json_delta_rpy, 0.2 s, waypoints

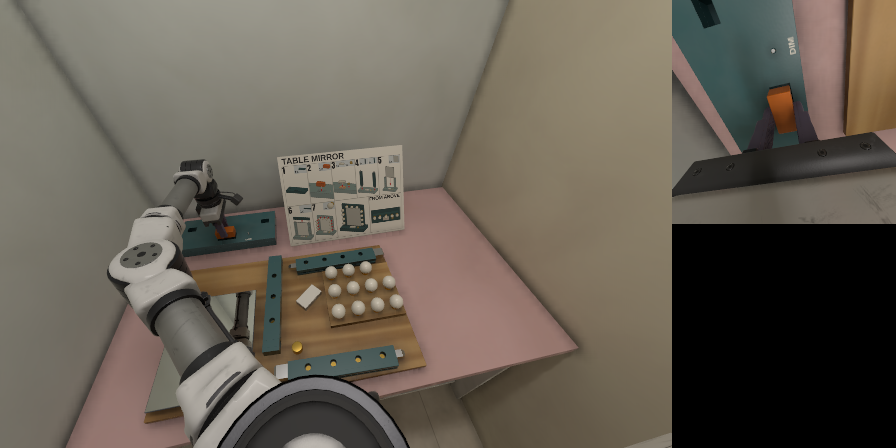R 886 231 72, 0 -2 -100, -100 2 0, 27. Base. Head -12 44. Camera 250 -17 663, 70 -14 -70, -20 -98 0

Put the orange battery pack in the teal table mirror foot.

{"arm": {"position": {"x": 0.0, "y": 0.0, "z": -10.0}, "rotation": {"roll": -0.2, "pitch": 0.0, "yaw": 0.0}, "grip": 0.00}}
